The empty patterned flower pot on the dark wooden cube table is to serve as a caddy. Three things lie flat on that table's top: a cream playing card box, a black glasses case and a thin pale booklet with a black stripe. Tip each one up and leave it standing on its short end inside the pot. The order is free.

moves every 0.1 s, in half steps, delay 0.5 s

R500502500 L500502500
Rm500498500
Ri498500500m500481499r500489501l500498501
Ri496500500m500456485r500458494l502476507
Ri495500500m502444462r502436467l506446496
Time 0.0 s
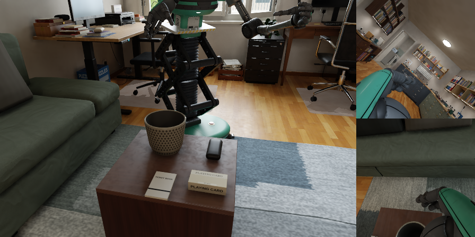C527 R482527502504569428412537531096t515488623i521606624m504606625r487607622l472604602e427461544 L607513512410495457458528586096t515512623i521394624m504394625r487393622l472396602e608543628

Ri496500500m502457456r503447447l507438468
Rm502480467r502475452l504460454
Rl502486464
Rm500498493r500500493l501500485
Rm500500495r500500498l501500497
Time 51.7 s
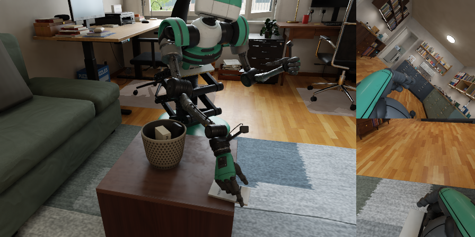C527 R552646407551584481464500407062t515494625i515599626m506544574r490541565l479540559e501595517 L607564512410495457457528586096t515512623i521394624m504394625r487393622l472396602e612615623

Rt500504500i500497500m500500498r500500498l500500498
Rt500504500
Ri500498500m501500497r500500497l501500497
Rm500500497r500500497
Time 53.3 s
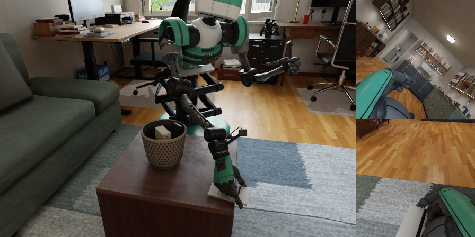C527 R551649407551584481465500407053t515501625i515593626m506544567r490541559l479541554e501595517 L607564512410495457457528586096t515512623i521394624m504394625r487393622l472396602e612615623

Rt500506500
R500494500t500505501
R498482500t500504501i501496501
R492464502i501497501m500500501r500500501l500500501
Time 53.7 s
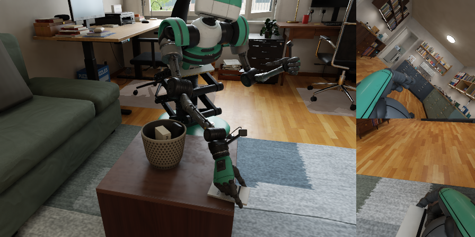C527 R551649407551584481465500407052t515501625i515593626m506544567r490541559l479541554e501595517 L607564512410495457457528586096t515512623i521394624m504394625r487393622l472396602e612615623

R488444504500500502500t500503500
R486434506502498506500i500497500m500500502
R482436508506494514500r500500501l501499501
R482448510510492522500m500500502
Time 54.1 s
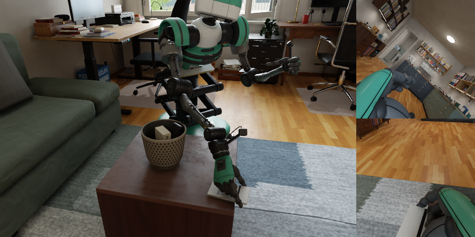C527 R551648407551584481465500407052t515501625i515593625m506544567r490541559l479541554e501595517 L607565512410495457457528586096t515512623i521394624m504394625r487393622l472396602e612615623

R482462510509492528500r500500501
R484474510509492528500l500500501
R484480508509492528500r500500501
R484480508509492528500
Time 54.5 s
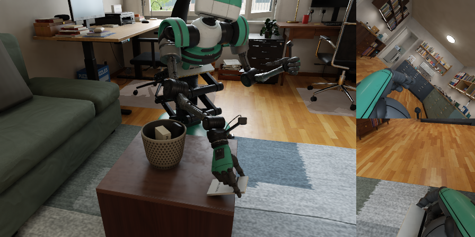C527 R548637408549585482465500406052t515501625i515593626m506544568r490541560l478541555e497597518 L607564512410495457457528586096t515512623i521394624m504394625r487393622l472396602e612615623

R486482510509492530500t501503500
R484482510507492530500m500500501
R484482510507492530500
R484482510507492528500
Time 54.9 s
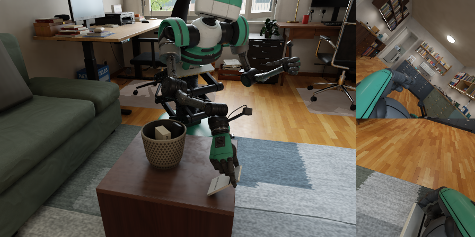C527 R544629410533594490470500405053t515501624i515593625m506544570r490541561l479540556e495594515 L607565512410495457457528586096t515512623i521394624m504394625r487393622l472396602e612615623

R486480510507492530500
R484482510507492530500
R486482510505490530500
R484482512505492530500
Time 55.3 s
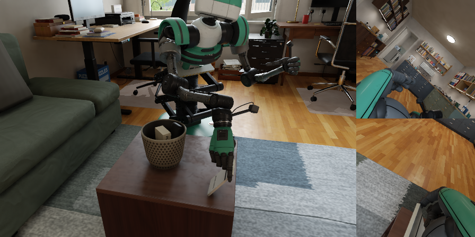C527 R540626412515599496475500403053t515501624i515593625m506544570r490541562l479540556e496590512 L607564512410495457457528586096t515512623i521394624m504394625r487393622l472396602e612615623

R484482512505492530500
R484482512505492530500
R484484512505492530500
R484484512503492530500
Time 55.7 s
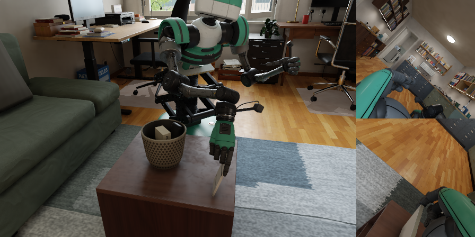C527 R535621415492600502481500402053t516501624i515593625m506544571r490541562l479540556e498586510 L607564512410495457457528586096t515512623i521394624m504394625r487393622l472396602e612615623

R484484510503492530500
R484484510503492530500
R486484512503492530500
R484484514501492530500e492492494
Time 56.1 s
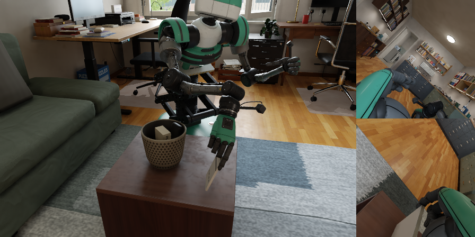C527 R531617417470595504487500401053t516501624i515593625m506544571r490541562l479540556e499583509 L607564512410495457457528586096t515512623i521394624m504394625r487393622l472396602e612615623

R484484512501492528500
R484486510501494526500
R488490510502494522500t499503500
R492492508502496516500
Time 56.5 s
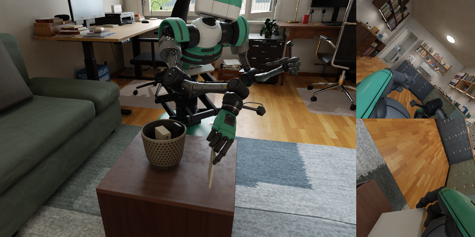C527 R527613419451587504492500400053t516501624i515593625m506544571r490541562l479540556e499582508 L607564512410495457457528586096t515512623i521394624m504394625r487393622l472396602e612615623

R494498504500498508500
R498500500
R500502500
hold
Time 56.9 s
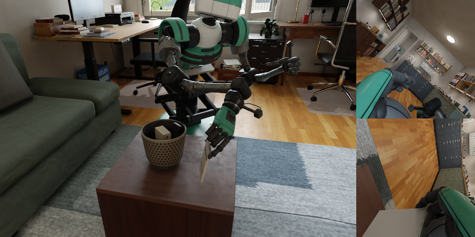C527 R523609421435576502497500400053t516501624i515593625m506544571r490541562l479540556e498581507 L607564512410495457457528586096t515512623i521394624m504394625r487393622l472396602e612615623

R498488502
R494464504500498500500
R490434508500496500500
R486412512500494500500
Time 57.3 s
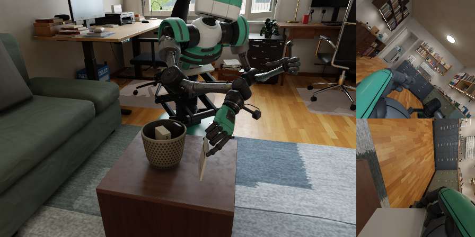C527 R522608422431572501499500400053t515501624i515593625m506544571r490541562l479540556e497581507 L607564512410495457457528586096t515512623i521394624m504394625r487393622l472396602e612615623

R484398512500494500500
R480390514500494500500
R474388517500492498500
R463392527500488498500e456468489
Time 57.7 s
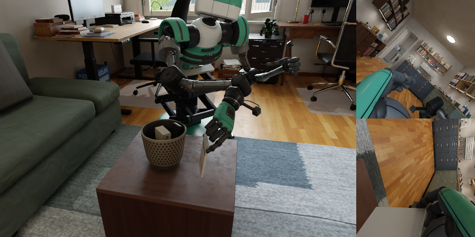C527 R521603422431572500500500400053t515501624i515593625m506544571r490541562l479540556e496581507 L607565512410495457457528586096t515512623i521394624m504394625r487393622l472396602e612615623

R447408539500482498500e434478497
R429430555500476496500e410494510
R415456564500472494500e389506526
R406480572502470494500
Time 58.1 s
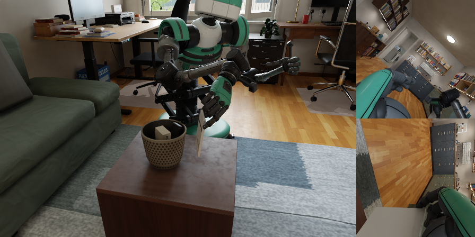C527 R518582425431573497504500400053t515501624i515593625m506544571r490541562l479540556e492576504 L607565512410495457457528586096t515512623i521394624m504394625r487393622l472396602e612615623

R408502570502470496500
R421516560502474496500e377496567
R433526553504478496500e394494572
R441538549504480496500e430528575
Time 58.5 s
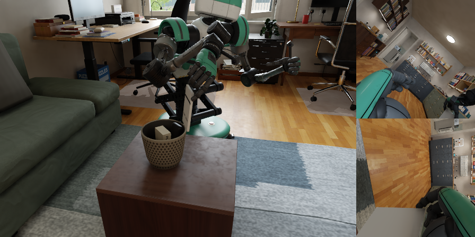C527 R506565433435575487519500402053t515501624i515593625m506544571r490541562l479540556e478573504 L607564512410495457457528586096t515512623i521394624m504394625r487393622l472396602e612615623

R441552545502480498500e462566581
R447562537502484498500
R457558527502490498500
R474542517
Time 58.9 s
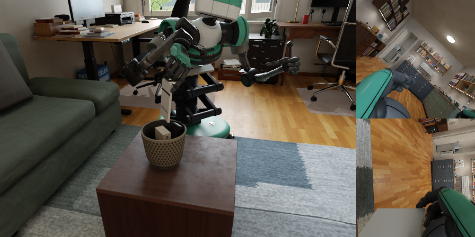C527 R489565445441577475538499408053t515501624i515593625m506544571r490541562l479540556e452575515 L607564512410495457457528586096t515512623i521394624m504394625r487393622l472396602e612615623

R488522508
R498508502500500502500
hold
hold
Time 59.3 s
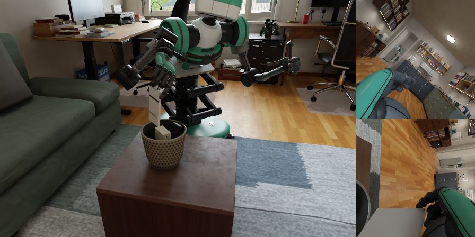C527 R479575453447579468551500414053t515501624i515593625m506544571r490541562l479540556e441585532 L607565512410495457457528586096t515512623i521394624m504394625r487393622l472396602e612615623

R502516504502502498500
R506534506
R506554504
R502564502
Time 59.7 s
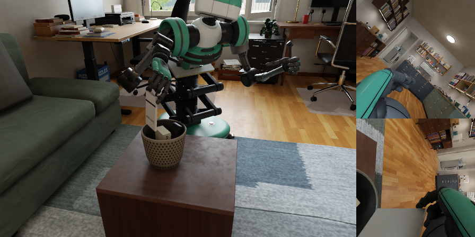C527 R477579455447579468552500415053t515501624i515593625m506544571r490541562l479540556e441591538 L607564512410495457457528586096t515512623i521394624m504394625r487393622l472396602e612615623

R500570502
R500572502
R502574502500502500500
R504574502
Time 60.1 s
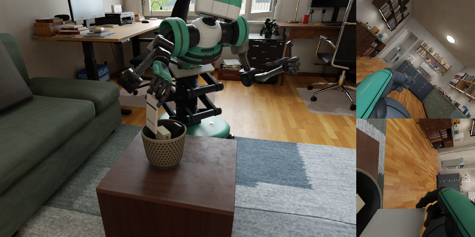C527 R478584455448579469552500414053t515501624i515593625m506544571r490541562l479540556e441592540 L607564512410495457457528586096t515512623i521394624m504394625r487393622l472396602e612615623

R504572504
R504566504
R504556504
R504542502
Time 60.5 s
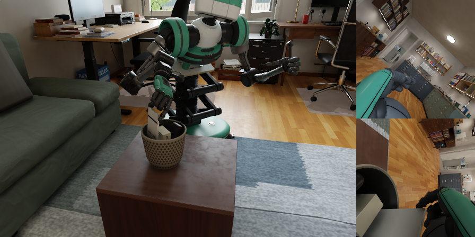C527 R478598456448579469552501414053t515501624i515593625m506544571r490541562l479540556e442597547 L607564512410495457457528586096t515512623i521394624m504394625r487393622l472396602e612615623

R502524502
R500508500
hold
R500502500500500498500
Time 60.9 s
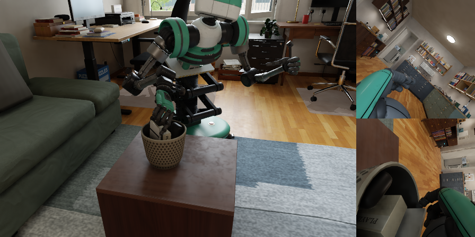C527 R479611456447579470551501414053t515501624i515593625m506544571r490541562l479540556e443601554 L607564512410495457457528586096t515512623i521394624m504394625r487393622l472396602e612615623

hold
hold
R500506500
R500510500
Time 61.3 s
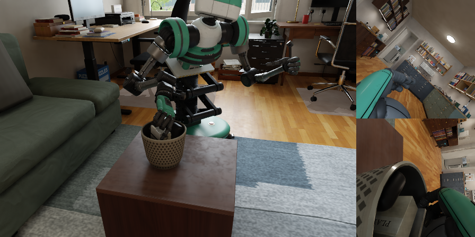C527 R479616456447579469551501414053t515501624i515593625m506544571r490541562l479540556e443602557 L607564512410495457457528586096t515512623i521394624m504394625r487393622l472396602e612615623

R500514500
R500514502
R500514502
R498512500
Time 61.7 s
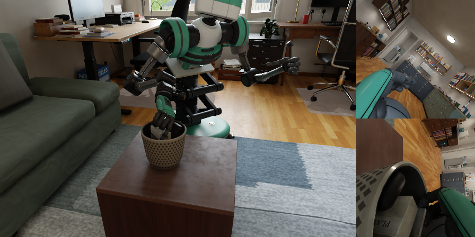C527 R479616456448580469551500414053t515501624i515593625m506544571r490541562l479540556e443602557 L607564512410495457457528586096t515512623i521394624m504394625r487393622l472396602e612615623

R498512500
R500502500
hold
hold
